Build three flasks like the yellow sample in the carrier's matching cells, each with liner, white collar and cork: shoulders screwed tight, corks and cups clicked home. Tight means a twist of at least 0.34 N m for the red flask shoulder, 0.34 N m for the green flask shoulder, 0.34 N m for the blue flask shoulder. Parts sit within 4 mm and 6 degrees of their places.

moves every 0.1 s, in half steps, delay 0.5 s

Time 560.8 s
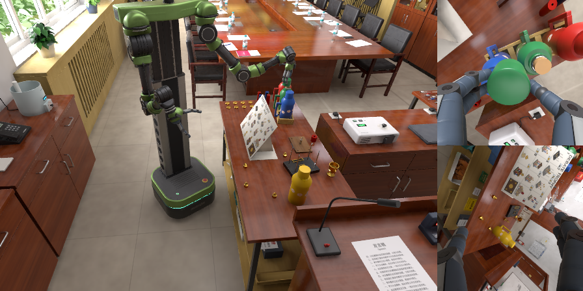C539 R467718568577560522537430561126t500425646i512574647m488574647e397725626 L634728732499600500554500584051t500533645i512465647m488466646e545702705

hold
hold
hold
L499512501497500500500
L499526501494500500500
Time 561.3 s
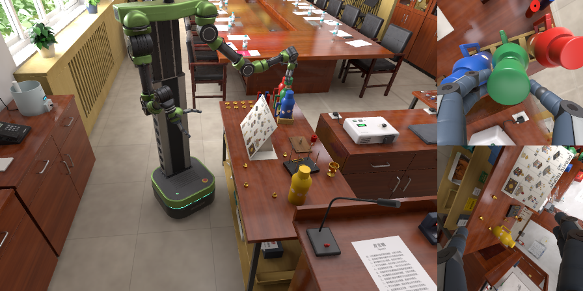C539 R467718568577560522537430561126t500425646i512574647m488574647e397725626 L641734746499600500547500588051t500533645i512465647m488466646e550696711

L499538501
L497542500
L497538500499500499500
L496530499
L497524500
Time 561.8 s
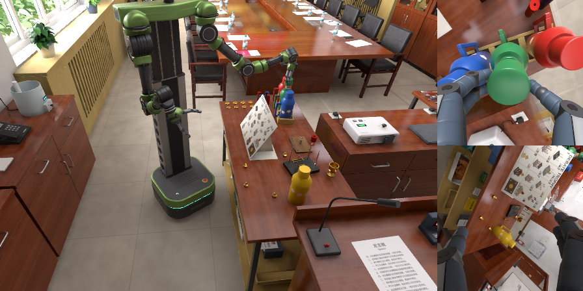C539 R467718568577560522537430561126t500425646i512574647m488574647e397725626 L641735747500600500547500588051t500533645i512465647m488466646e550696711

L497522500
L496518501
L496514501
hold
L497502500
